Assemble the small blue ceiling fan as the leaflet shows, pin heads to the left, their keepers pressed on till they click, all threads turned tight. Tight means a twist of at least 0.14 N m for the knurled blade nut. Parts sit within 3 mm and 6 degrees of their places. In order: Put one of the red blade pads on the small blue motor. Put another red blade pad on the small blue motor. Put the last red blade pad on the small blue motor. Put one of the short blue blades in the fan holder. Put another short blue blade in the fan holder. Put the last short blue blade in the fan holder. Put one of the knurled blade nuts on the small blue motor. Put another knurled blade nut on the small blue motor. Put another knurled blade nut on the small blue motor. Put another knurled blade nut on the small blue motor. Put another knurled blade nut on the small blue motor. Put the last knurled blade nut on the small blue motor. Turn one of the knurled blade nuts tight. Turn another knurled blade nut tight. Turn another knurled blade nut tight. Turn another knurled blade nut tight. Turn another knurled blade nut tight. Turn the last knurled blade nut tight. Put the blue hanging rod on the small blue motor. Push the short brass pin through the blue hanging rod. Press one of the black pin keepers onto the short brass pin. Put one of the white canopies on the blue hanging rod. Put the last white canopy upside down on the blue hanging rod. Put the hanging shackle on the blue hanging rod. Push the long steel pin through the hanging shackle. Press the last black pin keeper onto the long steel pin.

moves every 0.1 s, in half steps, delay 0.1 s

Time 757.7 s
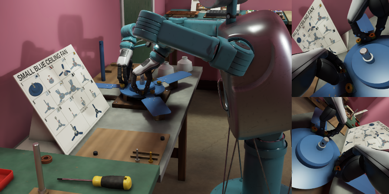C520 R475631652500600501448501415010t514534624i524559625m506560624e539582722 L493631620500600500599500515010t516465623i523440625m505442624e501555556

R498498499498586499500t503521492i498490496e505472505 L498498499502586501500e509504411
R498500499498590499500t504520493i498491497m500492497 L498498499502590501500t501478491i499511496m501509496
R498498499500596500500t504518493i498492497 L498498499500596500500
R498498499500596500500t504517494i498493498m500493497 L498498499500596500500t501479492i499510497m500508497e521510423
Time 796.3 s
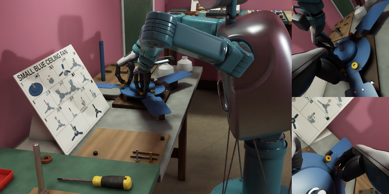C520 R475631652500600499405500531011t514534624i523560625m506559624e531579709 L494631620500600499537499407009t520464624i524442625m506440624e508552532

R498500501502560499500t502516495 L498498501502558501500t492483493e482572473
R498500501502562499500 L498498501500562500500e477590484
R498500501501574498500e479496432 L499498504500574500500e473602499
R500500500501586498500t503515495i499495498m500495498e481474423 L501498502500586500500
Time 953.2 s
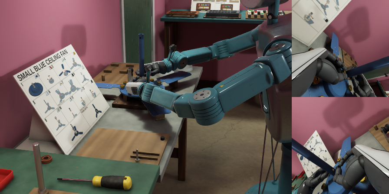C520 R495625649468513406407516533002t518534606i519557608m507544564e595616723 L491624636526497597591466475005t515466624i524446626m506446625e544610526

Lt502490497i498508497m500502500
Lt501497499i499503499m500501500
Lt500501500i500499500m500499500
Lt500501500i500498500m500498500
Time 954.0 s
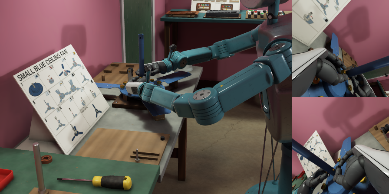C520 R495625649468513406407516533002t518534606i519557608m507544564e595616723 L491624636526497597591466475012t514470624i524442626m506443624e544610526

Lt500501500i500494500m501490502
Lt501498500i500498500m501497501
L499500498m500501500
R500500500500498500500 L498500491
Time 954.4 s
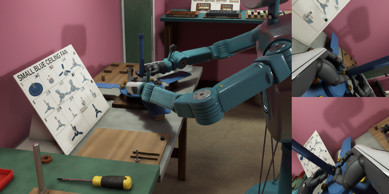C520 R495625649468513406407516533002t518534606i519557608m507544564e595616723 L491624636526497597591466475019t515470624i524437625m507436626e544610526

R499500498500496500500 L496500484t500499500
R497500497500494500500 L490502483
R497500497500494500500 L485506486
R498500499500496500500 L483508495
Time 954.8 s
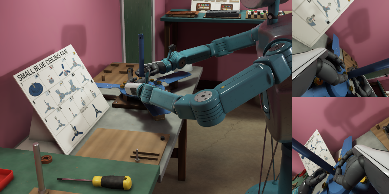C520 R495625648472513405406516530002t518534606i519557608m507544564e593610724 L489625633526497597591466475017t515469624i524437625m506437625e545612525

R498500499500496500500 L484508506
R499500498498494499500 L489504510
R497500497 L497502512
R497500497500498500500 L501500511
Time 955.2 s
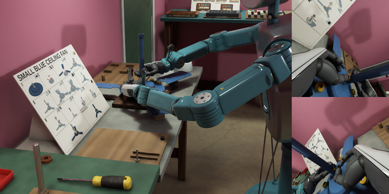C520 R494624648475512404405516527002t518534606i519557608m507544564e590604725 L487626634526497596591466474017t515469624i524437625m506437625e544613528

R498500493 L503500511
R498500493
R500500494 L503502505
R499500496
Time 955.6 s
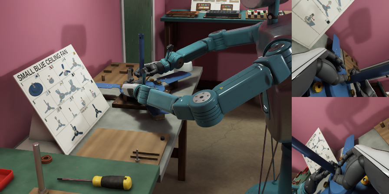C520 R494624646475512404405516526002t518534606i519557608m507544564e589604724 L487626635526497597591466475017t515469624i524437625m506437625e544613528

R499500496 Lm501500500
R499500498
hold
L503500505
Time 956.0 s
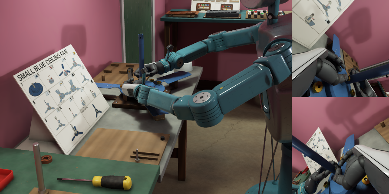C520 R494625646475512404405516527002t518534606i519557608m507544564e589605724 L487626635526497597591466475017t515469624i524437625m507437625e544613528

hold
Rt500504498i501493495m500501500 Lm499500501
R499500498t500510495i502488492m500500501
R499500496t501516491i503483488 L502500507t499500500m499500500
R498500493m499500500 L504500509
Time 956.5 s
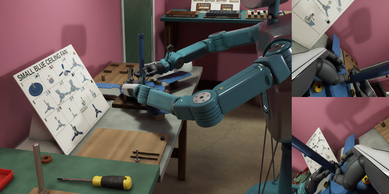C520 R494625646475512404405516527002t517534606i520557608m507544564e589606723 L487626635526497597591466475017t515469624i524437625m506437626e544613528

R497500489t502518490i502481487m500501499
R495500486 L505502512
R496500482 L505502514
R495500480 L507502514
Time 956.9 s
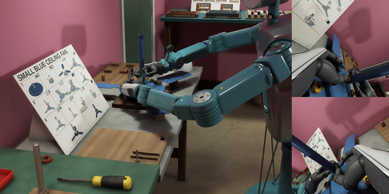C520 R494625645475512404405517527002t517534606i519557608m507545563e589607723 L487625635526497597591466475017t515469624i524437625m506437625e544613528

R495500478 L508502517
R495498480t503518489i503482488m500500499 Lm500501500
hold
Lt500501501
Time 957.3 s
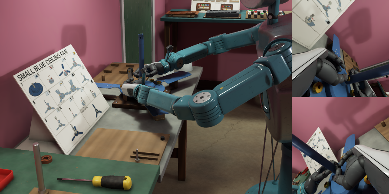C520 R493625645474512404405517527002t517534606i519557608m507545563e589608722 L487625635526497597591466475016t515468624i524437625m506437625e544613528

Lt500502501
Lm501500500
R496498484 L507502514
R500500494 L504502507m500499500
R502500501 L502502501
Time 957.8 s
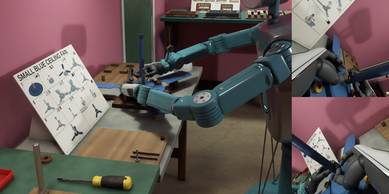C520 R493625645475512404405516527002t517534606i519557608m507545562e589608722 L487626635526497596591466474016t516468624i524437625m507438625e544614528

R501500504 L501500496t499503501
R502500507 L500500494
R502500509 L496500491t499500500
R502500509 L496500493t500499500
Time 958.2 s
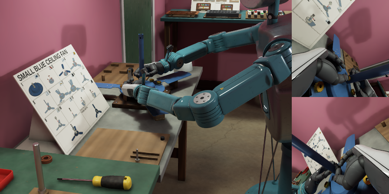C520 R494624646475512404405516526002t517534607i519557608m507545562e589606723 L487626634526497596591466474019t515471625i524437625m506437626e545613527

L497500495t500499499
hold
R500502500
hold
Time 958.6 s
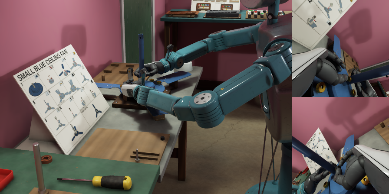C520 R494625647475512404405516527002t517534607i519557608m507545562e589605724 L487626633526497597591466475018t515470624i524437625m506437625e545613527

hold
R501500502
R503500505
hold
hold
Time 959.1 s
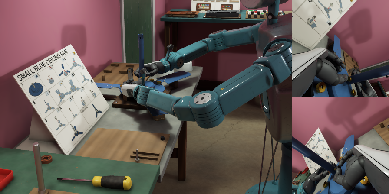C520 R494625647475512404405516527002t517534607i519557608m507545562e590604724 L487626633526497597591466475018t515470624i524437625m506437625e545613527

hold
L501500502
L503500505
R499500502 L502500507
R499500504 L502500507
R501500504 L502500507
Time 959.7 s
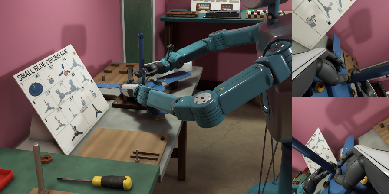C520 R494625647475512404405516526002t517534607i519557608m507545562e589603724 L487626634526497597591466475018t515470624i524437625m506437625e544613528

R501500504499500502500 L502500507
R499500498 L503500505
R498500493
R498500491 Lt500499500m500501500
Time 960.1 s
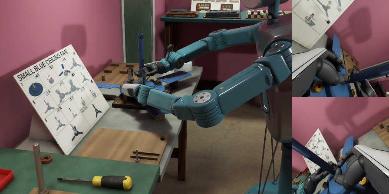C520 R494624647475511404405516526002t517534607i519557608m507545562e589604724 L487625635526497597591466475018t515470624i524437625m506437625e544613528

R499500496
R499500496
R499500496
R499500498 L499502502501500498500
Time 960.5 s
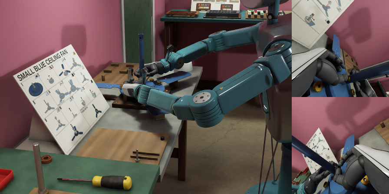C520 R494625646475512404405516526002t517534607i519557608m507545562e589605724 L487626635526497597591466475017t515469624i524437625m507437626e544613528

Lm500501499
L501500502
hold
Lt500501501
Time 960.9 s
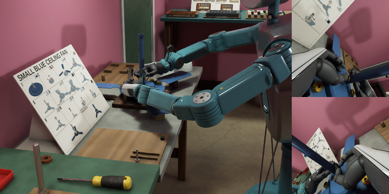C520 R494625646475511404405516526002t517534607i519557608m507545562e589605723 L487626635526497597590466475016t515469624i524437625m507438625e544613528

R499500498
R499500496 L501500504
R498500493 L502500507
R497500489 L504500509m499500501
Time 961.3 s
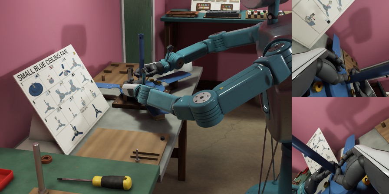C520 R494625646475512404405516527002t517534607i519557608m507545562e589606723 L487626635526497597590466475016t515469625i524437625m507438625e544613528

R496500484 L505500514
R495500480 L506502516t500502500m500499501
R494498478500498500500 L507502519
R493498473 L508502523m500499500
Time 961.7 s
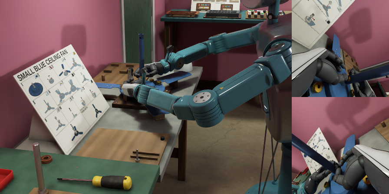C520 R493625645474512404405516527002t517534606i519557608m507545562e589608722 L487625635525496597591466475017t515469624i524437625m506437626e544613528

R493498473 Lt500501500
R493498473 L510502523
hold
Lt500499500
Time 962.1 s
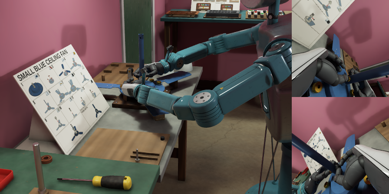C520 R493625645474512404405516527002t517534605i519558608m507545562e589608722 L487625635526496597590466475019t515471624i524437625m506437626e544614529

hold
R495498480 L506502516m500501499
R498498493 L505502505t500498501
R500498500 L502502499
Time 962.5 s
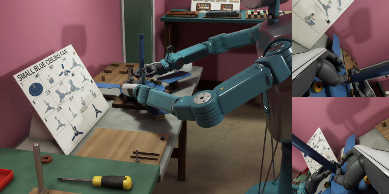C520 R493625645475511404405516526002t517534606i519557608m507545562e589607723 L487625635526496596590466474018t515470624i524437625m506437625e544614528

R501500504 L499502498
R502500507 L497500495
R501500511 L496500491
R502500507
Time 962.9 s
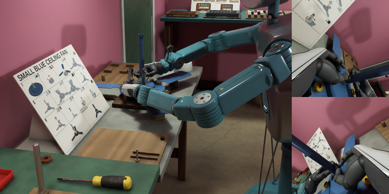C520 R494624646476511404405516526002t517534607i519557608m507545562e589604724 L487626634526497596590466474017t515469625i524437625m506437625e545614527

L497500495
hold
hold
Lm500500501
R499500502
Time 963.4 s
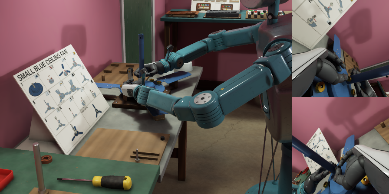C520 R494625646476512404405516526002t517534607i519557608m507545562e589604724 L487626633526497597590466475017t515469625i524437625m506437625e545614527

R501500504
R501500504
R501500502
R499500502
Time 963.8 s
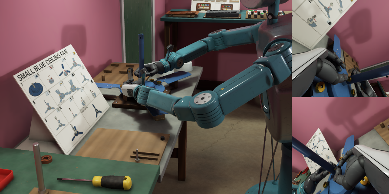C520 R494625647475512404405516526002t517534607i519557608m507545562e589603724 L487626633526497597590466475017t515469625i524437625m506437626e545614527

hold
hold
R502500507
R507500514
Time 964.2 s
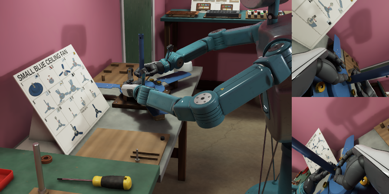C520 R494624648475512404405516526002t517534607i519557608m507545562e589602725 L487626633526497597590466475017t515469625i524437625m506437626e545614527

R513500514
R516500508
R517500505
R516500502
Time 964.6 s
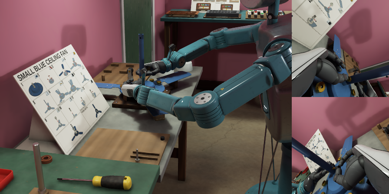C520 R497625650475512404405516526002t517534607i519557608m507545562e592603727 L487626633526497597590466475017t515469625i524437625m506437626e545614527

R510500501
R504500501
hold
hold
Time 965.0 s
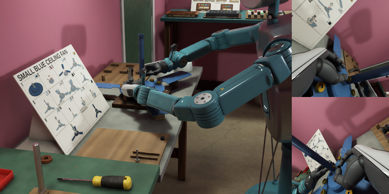C520 R498624650475512404405516526002t517534607i519557608m507545562e594604728 L487626633526497597590466475017t515469625i524437625m506437626e545614527

R489500495t502519488i503482489 L501500502
R479500492 L503500505
R480500489498500501500 L502500507
R487502488 L502500507
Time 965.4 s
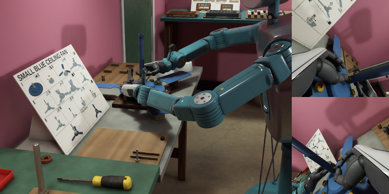C520 R495624649476511404405515526002t517534607i519556609m507545562e590602726 L487626634526497597590466475017t515469625i524437625m506437626e545613528

R490502489 L502500507
R494500490 Lm500500499
R498500493 L502502507
R497500495 L502502507
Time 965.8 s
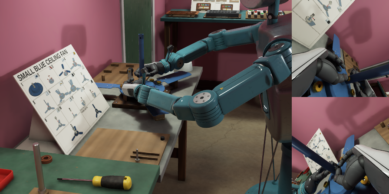C520 R494624647476510404405515526002t517534607i519556609m507545562e589604724 L487626635525497597591466475017t515469625i524437625m506438625e544613528

R499502496 Lt500500499
R499500496
R500500494 L503500505m500499501
R498500493 Lt500501500
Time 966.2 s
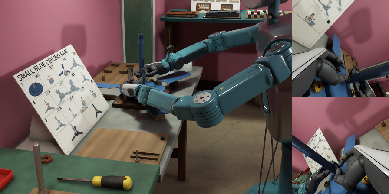C520 R494625646475510404405515526002t517534607i519556609m507545562e589606723 L487625635526497597591466475016t515469624i524437625m506438625e544613528

R498500491
R497500489
hold
hold
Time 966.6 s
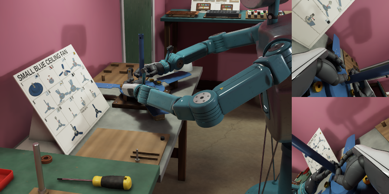C520 R494625645475510404405515526002t517534607i519556609m507545562e589607723 L487625635526497597590466475017t516469624i524437625m506437625e544613528

hold
R497500489 L504502509t499502501
R495500486 L505502512
R496500484 L507502514
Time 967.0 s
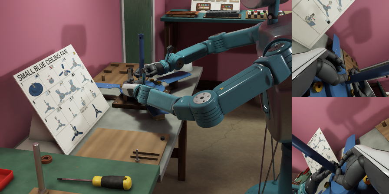C520 R493625645475511404405515526002t516534607i519557609m507545562e589607722 L487625635525496597591466475017t515469624i524437625m506437626e544614528

R494500482 L507502519
R495500480 L507502520
R494500478 L508502523
Rt504518489i504482487
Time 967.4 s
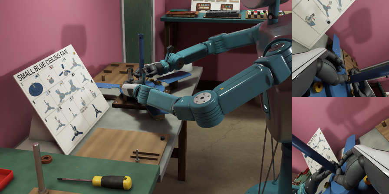C520 R493625645475511404405515527002t516534606i519557609m507545562e589608722 L487625635526496597591466475019t515470624i524437625m506437626e544614528

Lt499500500
Lt499499500
hold
R496500476
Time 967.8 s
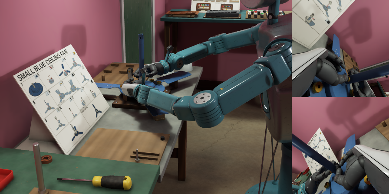C520 R493625645475510404405515527002t516534606i518557608m507545562e589608722 L487625635526496597590466474019t515470624i524437625m506437626e544614528

R497500472500502500500
R498500475500506500500 Lt500498501
R498500477500510500500
R497500479500510500500
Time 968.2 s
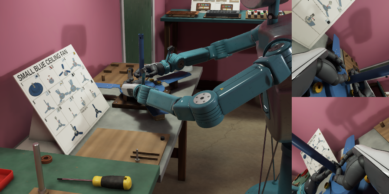C520 R493625644469511406407515533002t516534605i518558608m507545562e593618719 L487625635526496597590466475017t515469625i524437625m506437626e544614528

R497500479498510499500
R497500479498508499500 Lt499500500
hold
R497500479500502500500
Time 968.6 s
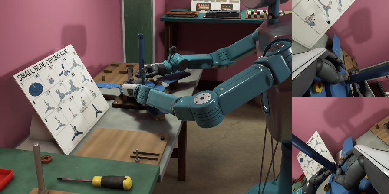C520 R493625645464511407409516538002t516534605i518558608m507545562e595626716 L487625635526496597590466475017t515469625i524437625m506437626e544614528

R497500479500500500500
Lt499500500
hold
R497500481 L509502521
R497500489 L507502512t499501500
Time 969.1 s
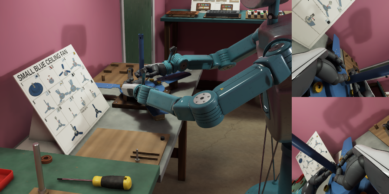C520 R493625645463511408409516538002t516534605i518558608m507545562e596626715 L487625635526496597590466474017t515469625i524437625m506437626e544614528

R499500498 L504502501
R499500502 L501502496t499502500
R498502506 L499502496
R500502508 L496502493
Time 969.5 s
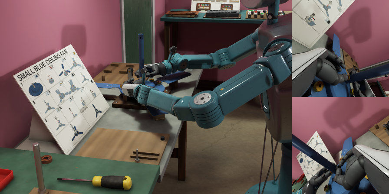C520 R494624645464511407408515537002t516534606i518557609m507545562e595625716 L487625634526496596590466474018t515469624i524437625m506437626e545614528

R501502511 L496502491
L498500493t501499500m500501499
hold
hold
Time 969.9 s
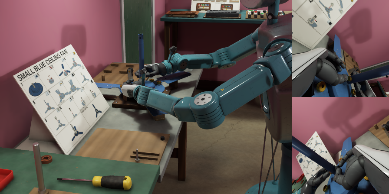C520 R494625646464511407409516537002t517534606i518556609m507545562e596625717 L487626633526497597590466475017t515469624i524437625m506438625e545614527

hold
Rt501510495i502490494 L494498482m500499501
R502500509t500499500i500499500 L491492463499500498500
R507500527i500501500 L494466453498500493500
R516498550t500498500i500502500 L498438452496500491500e494430451
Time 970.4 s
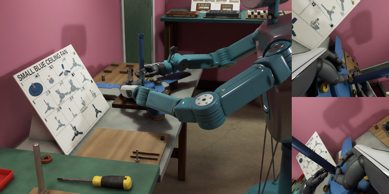C520 R494625646464511407409516537002t518533608i518556609m507545562e596624718 L486624628526497597590464475017t515469624i524437625m506437626e546611522

R531488577506502500500t500499498i500504500 L502418453493500486500e495410447
R542480584511504499500t500493499i499509499m500499505 L503410451492500483500e500408452
R549476588513506497500t500492501i499510499m500498507 L503410449492500483500
R554472591516508496500t500496500i499507499m500498507 L505410452494498484500
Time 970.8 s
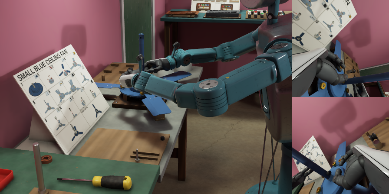C520 R500622662461516409410514541010t518529606i518563608m507544565e607616731 L486607618525498597586454477017t515469624i524437625m506437626e546592512

R558476592518508494500m500500506e571432558 L504418455493498486500
R558482592516506494500m500500505 L503428459495500488500
R556488593516506496500 L502444469496502491500
R556492593518508496500 L501462480498500493500
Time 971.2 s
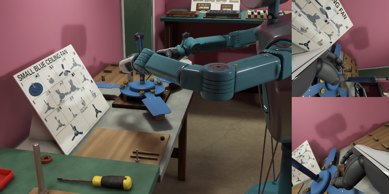C520 R512618683457528414413512548014t518526606i517568608m507543573e623601742 L487590608524500597581445480017t515469624i524437625m506437626e549582507

R556496593518508494500 L501480490
R558496594516508494500
R558496594516506494500
R556498593517506492500
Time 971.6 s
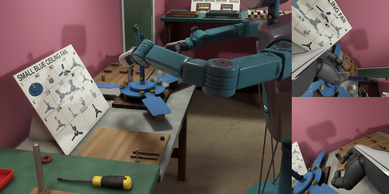C520 R524617703453540421417508554014t518526606i517568608m507543574e639590745 L487587606523500597580443481017t515469624i524437625m506437626e549581506

R556498593517508492500
R556498592516508494500
R556500593516508494500
R556504593517508492500
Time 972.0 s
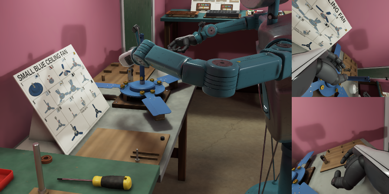C520 R537617727450553431421505561014t518526606i517568608m507543574e652581744 L487587606523500597580443481017t515469624i524437625m506437626e549581506

R556510592515506491500
R554516591515506491500
R553526591517508492500
R553534589517508492500
